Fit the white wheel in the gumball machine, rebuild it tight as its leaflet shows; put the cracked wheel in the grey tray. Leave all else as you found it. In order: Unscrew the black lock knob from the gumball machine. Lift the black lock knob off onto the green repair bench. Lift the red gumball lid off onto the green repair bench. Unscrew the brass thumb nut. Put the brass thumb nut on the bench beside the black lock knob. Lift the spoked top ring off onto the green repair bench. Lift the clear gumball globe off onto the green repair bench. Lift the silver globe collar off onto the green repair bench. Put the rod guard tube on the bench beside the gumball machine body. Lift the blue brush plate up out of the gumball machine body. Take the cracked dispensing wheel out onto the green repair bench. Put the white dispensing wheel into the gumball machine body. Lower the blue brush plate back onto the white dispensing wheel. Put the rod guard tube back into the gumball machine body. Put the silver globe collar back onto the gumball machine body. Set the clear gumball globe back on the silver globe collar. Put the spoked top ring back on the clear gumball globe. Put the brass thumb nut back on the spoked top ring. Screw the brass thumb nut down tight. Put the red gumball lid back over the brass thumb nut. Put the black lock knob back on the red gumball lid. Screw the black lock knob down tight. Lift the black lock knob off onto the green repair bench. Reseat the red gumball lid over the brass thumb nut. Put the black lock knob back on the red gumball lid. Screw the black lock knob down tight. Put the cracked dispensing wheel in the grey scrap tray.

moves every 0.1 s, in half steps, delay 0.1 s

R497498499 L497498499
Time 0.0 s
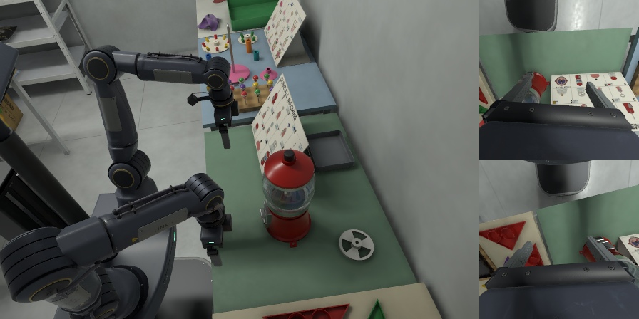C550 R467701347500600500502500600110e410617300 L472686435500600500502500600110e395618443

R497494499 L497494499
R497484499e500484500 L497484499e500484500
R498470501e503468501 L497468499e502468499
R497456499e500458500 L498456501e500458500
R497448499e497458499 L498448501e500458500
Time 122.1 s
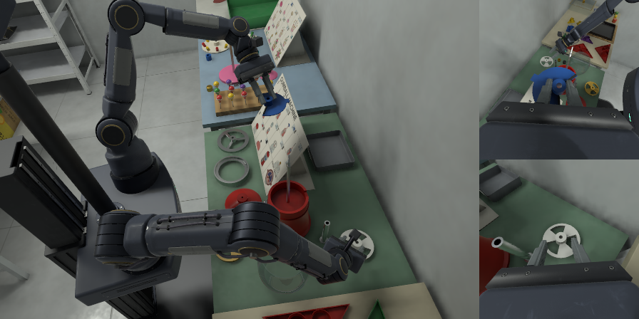C550 R567748364549565559577500436048e493645325 L507660440536564432412500453027e413595465

hold
hold
hold
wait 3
R504508507
R511520513e508526518
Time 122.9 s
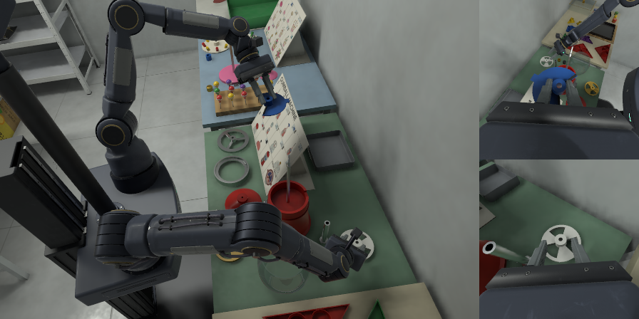C550 R568749366549564559577500436048e494648327 L507660440536564432412500453027e413595465

R517530520e511538526
R521534525
R517532520
R511526513
R506520506
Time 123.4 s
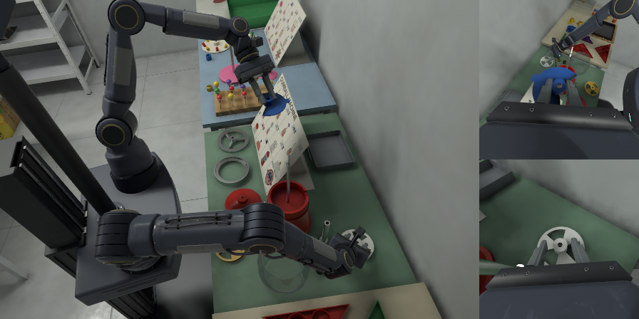C550 R573758371549565559577500436048e496659332 L507660440536564432412500453027e413595465

R501514504
hold
R498500501
hold
R497498499502500499460
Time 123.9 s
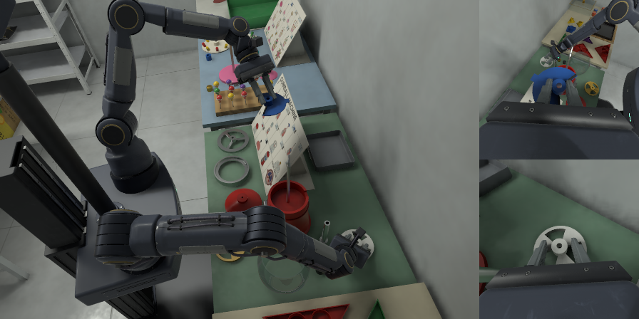C550 R574761372549565559577500436048e497661333 L507660440536564432412500453027e413595465

R497498499502500499460
R498498501500500500460
R498498501500500500460
R498498501500500500469
hold
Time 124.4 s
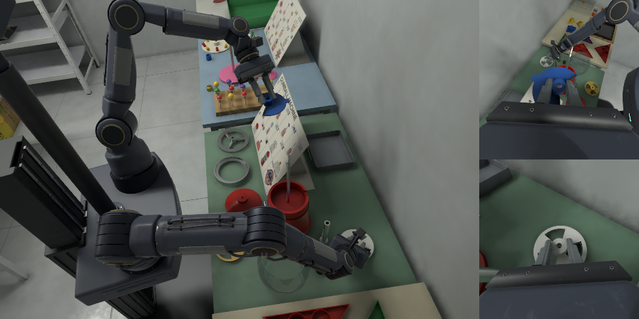C550 R574761372549564559577500436029e497661332 L507660440536564432412500453027e413595465

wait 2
R497480499
R497460499
R496434501498496501500
R494414502496492501500
R490398503494488502500
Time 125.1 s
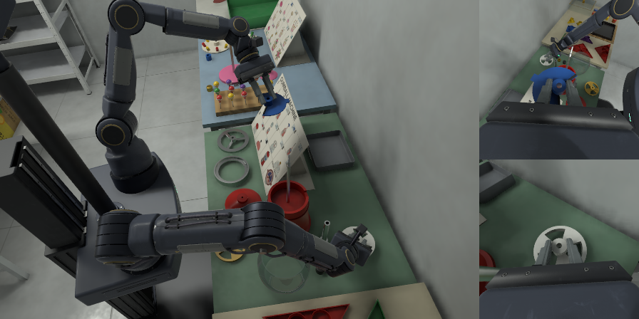C550 R574750372548565559578500437029e495649333 L507660440536564432412500453027e413595465

R486398502492482502500
R487396504492478502500e476432531
R485394505493476504500
R483394506493474504500
R482394504492474502500
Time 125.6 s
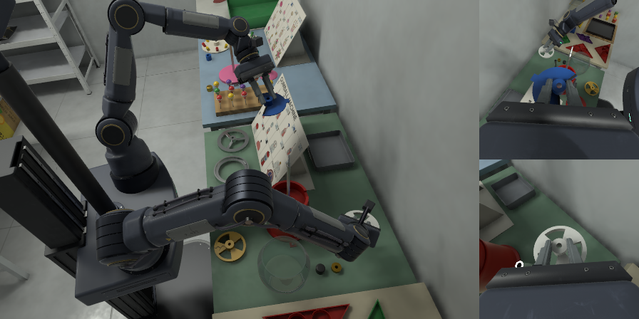C550 R570723373535570562588498452029e488631339 L507660440536564432412500453027e413595465

R484394503494474502500
R484394503497474503500
R484396503497474503500
R484394503497474503500
R479394507499474503500
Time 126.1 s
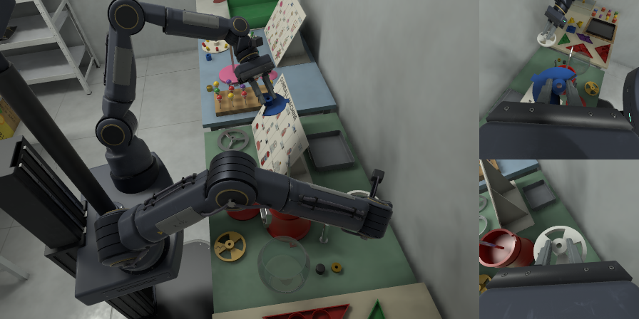C550 R567695374518574565597499475029e483622339 L507660440536564432412500453027e413595465

R476396510501472502500
R465400516503470501500
R452408520503468503500
R434418530505466503500
R420436539505468503500e475468514
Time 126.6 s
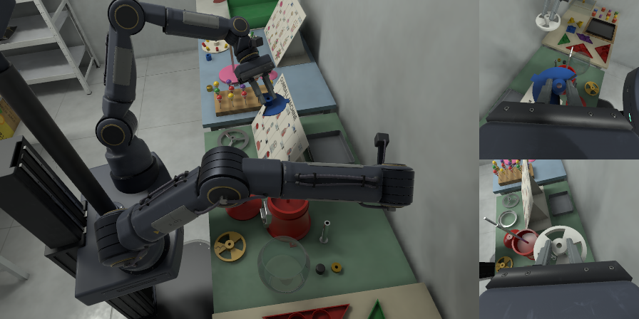C550 R557669377498573568600501502029e479617339 L507660440536564432412500453027e413595465

R410454546507468502500
R406470548509470501500
R400484550509472501500
R401492551509474501500
R410498546509478501500
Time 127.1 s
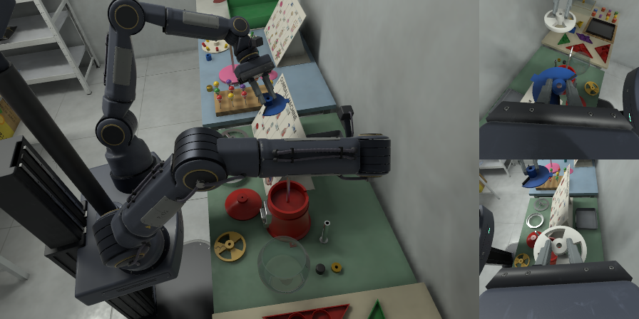C550 R533660390478568570596501529029e468605341 L507660440536564432412500453027e413595465

R421502541507480502500
R444512527505486503500
R464524518504492501500
R482524508
R492518502
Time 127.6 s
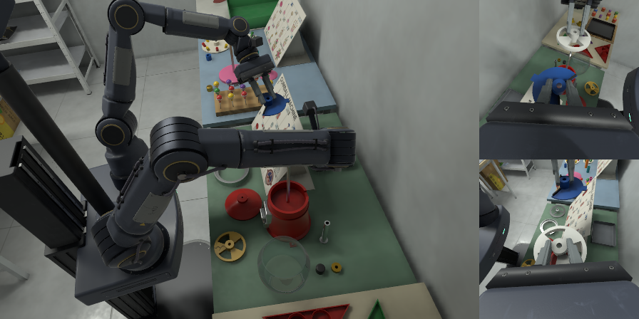C550 R517664399468564570591500541029e463601341 L507660440536564432412500453027e413595465

R496510499500498500500
hold
hold
hold
R499500498500502500500
R499502498500504500500
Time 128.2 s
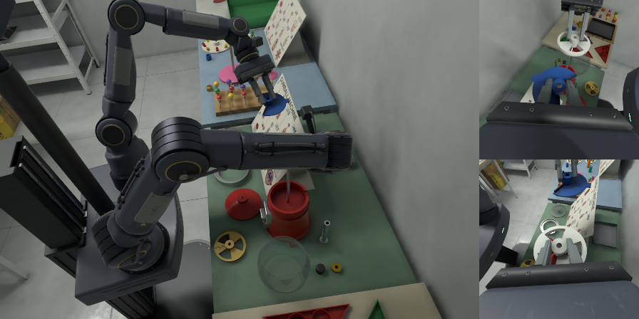C550 R517666399468564569591500542029e464601341 L507660440536564432412500453027e413595465

R499504498
R497506499
R497508499
R497510499
R497510499
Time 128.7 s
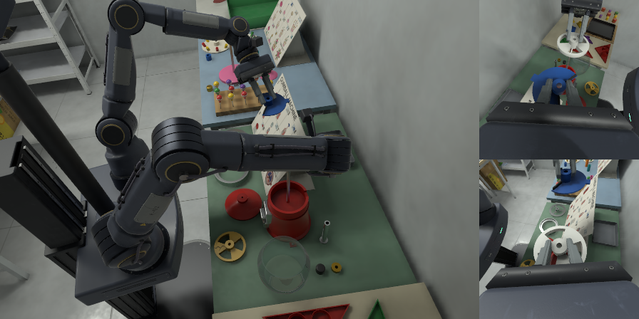C550 R517668399469564570591500541029e464602341 L507660440536564432412500453027e413595465

R497510499
R497510499
R498510501
R498510501
R497510499
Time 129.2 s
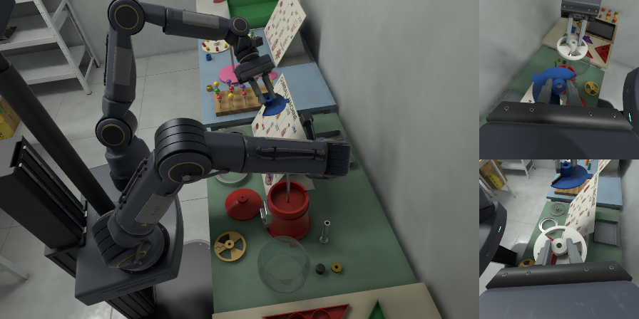C550 R517671399469564570591500541029e465603341 L507660440536564432412500453027e413595465

R497510499
R497510499
R497508499
R497508499
R497510499
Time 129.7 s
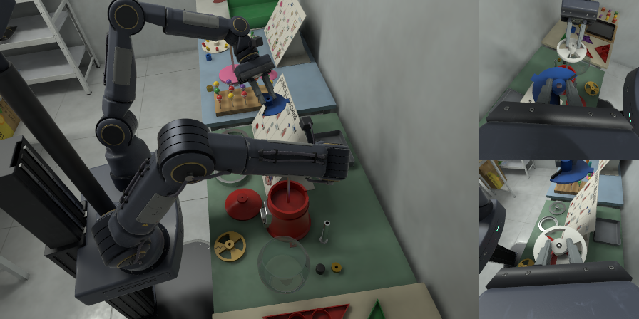C550 R517674399469564570591500541029e466603341 L507660440536564432412500453027e413595465

R497510499
R499510498
R499510498
R497508499
hold
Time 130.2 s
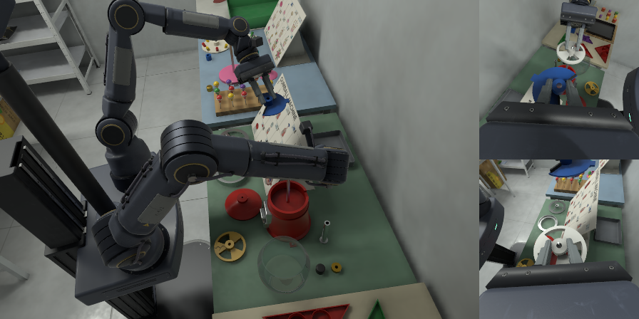C550 R517677399469564570591500541029e467604342 L507660440536564432412500453027e413595465

hold
hold
R497516499
R497538499e514514512
R500560500e524522515
R500574500e530530513
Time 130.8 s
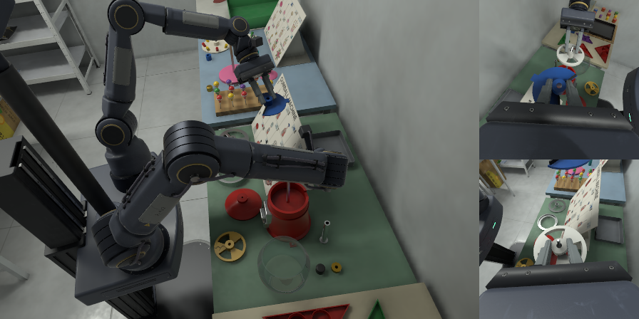C550 R517682399469564570591500541029e468605343 L507660440536564432412500453027e413595465

R499580498e533534510
R499582498e535538510
R499582498e535540510
R499582498e535544510
R499582498e533546510
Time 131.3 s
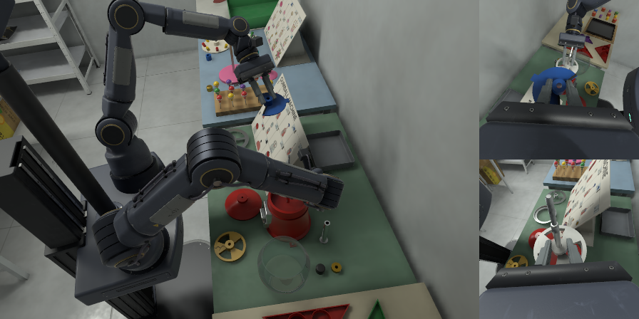C550 R517706399469564570591500541029e479617346 L507660440536564432412500453027e413595465

R499578498
R499566498
R499550498
R499534498
R499526498
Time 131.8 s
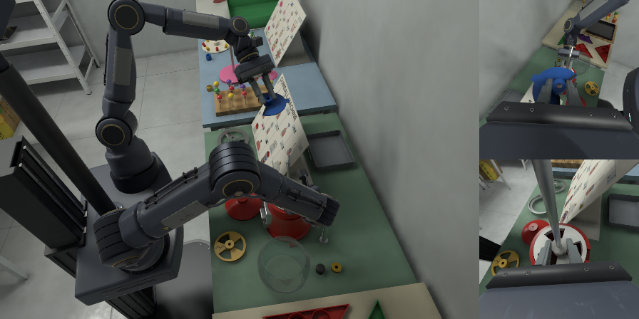C550 R517724399469564570591500541029e485627347 L507660440536564432412500453027e413595465

R499520498
R499518498
hold
hold
hold
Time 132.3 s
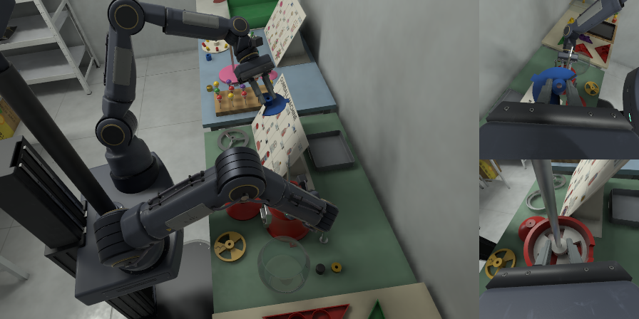C550 R517728399469564570591500541029e487630348 L507660440536564432412500453027e413595465

R499500498500500500519 L501498489
L504500480
L506500467
L509500457
L512500446
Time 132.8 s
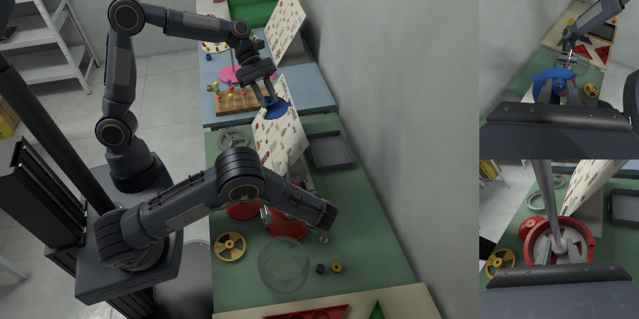C550 R517728399469564570591500541033e487630348 L508660435536564432412500453027e414595464

R497496499 L513502437
R501486489 L514502432
R507472477 L515500430
R515456461 L515500432
R519448449500500500492 L515500432
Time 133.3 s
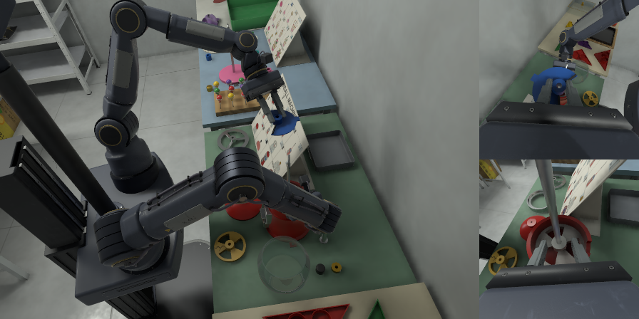C550 R519723394469564570591500540048e486627345 L513661416536564432412500453027e419595458

R527454441500502500500 L514500434
R534468436500504500500 L514500434
R543490431500504500500 L513502443
R550508427500506500500 L511504450
R554520421500508500500 L508510461
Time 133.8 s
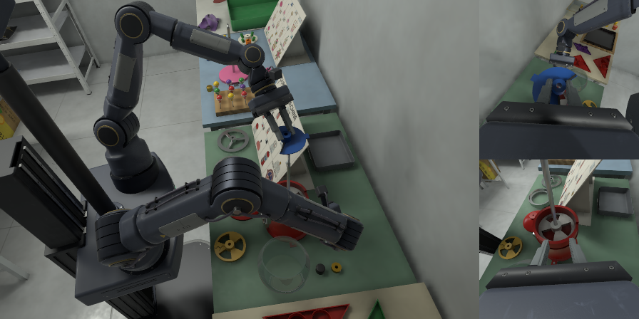C550 R530717376472565571593500537040e487629336 L518662400536564432412500453027e424596452

R554524421499510498500e526554470 L504516473
R555538423499514498500 L499520485
R550550435500518500500 L498520494
R542568448500524500500 L497516499
R535578465500528500500 L498510501
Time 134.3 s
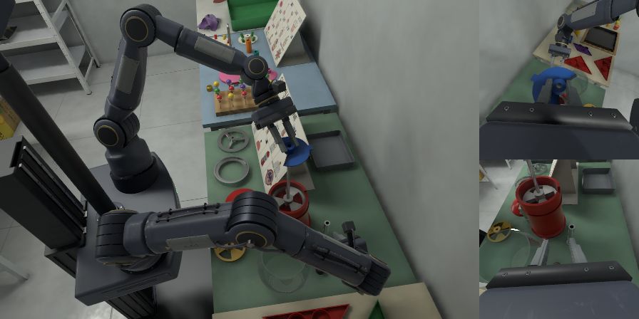C550 R545730357482565574597500523040e493645327 L519667396536564432412500453027e427597451

R522574484500524500500
R513562500502518499500
R505546522501512497500 L496498501
R499534534
R496520533
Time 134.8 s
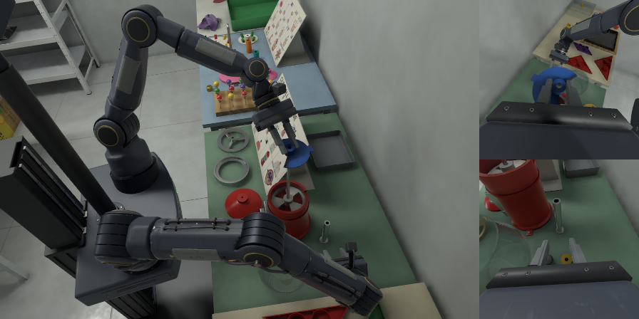C550 R549745357493564577600500509040e495654324 L519668396536564432412500453027e427597451

R494512521
R497504509
hold
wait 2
L498500501
L498502501
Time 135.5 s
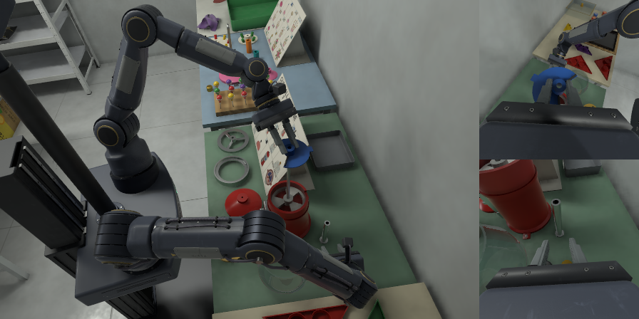C550 R548747361493564576600500509040e495656327 L519668396536564432412500453027e428597451

L498504501
L496506501
L496508501
L496510501
L496510501
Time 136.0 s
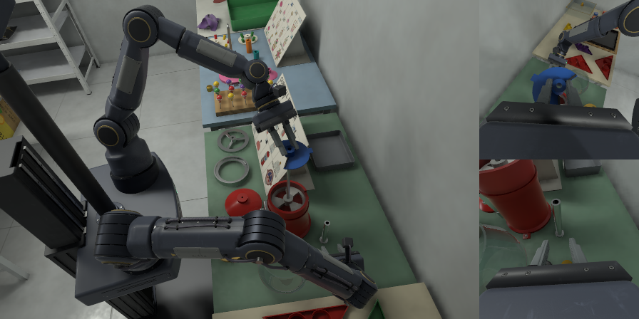C550 R548747361493564576600500509040e495656327 L519670396536564432412500453027e428598451

L498510501
L498510501
L498510501
L496510501
L496510501
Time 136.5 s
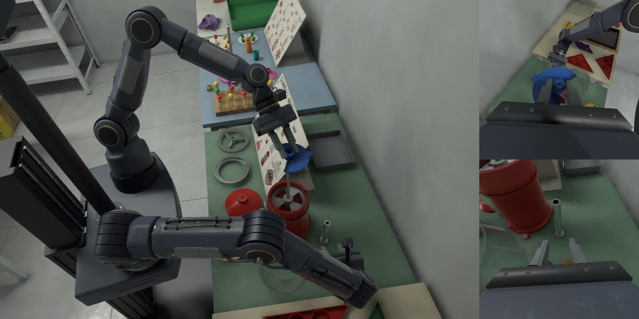C550 R548747361493564576600500509040e495656327 L519673395536564432412500453027e430599452

L496510501
L498510501
L498508501
L498508501
L496510501
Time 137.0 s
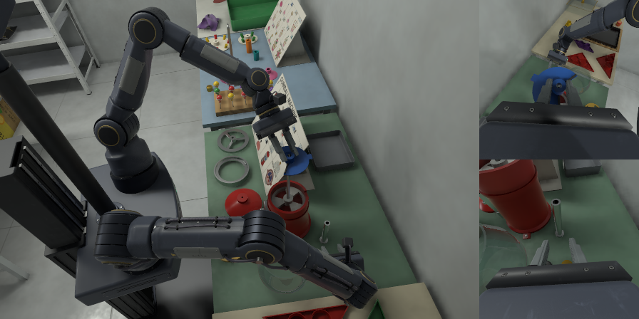C550 R548747361493564576600500509040e495656327 L519676395536564432412500453027e431600452

L496510501
L496510501
L499510503
L499508503
hold
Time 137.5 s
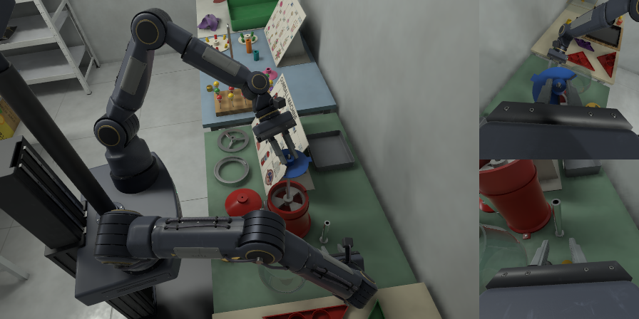C550 R548747361493564576600500509040e495656327 L519679396536564432412500453027e432601453

L498496501
hold
hold
hold
hold
hold
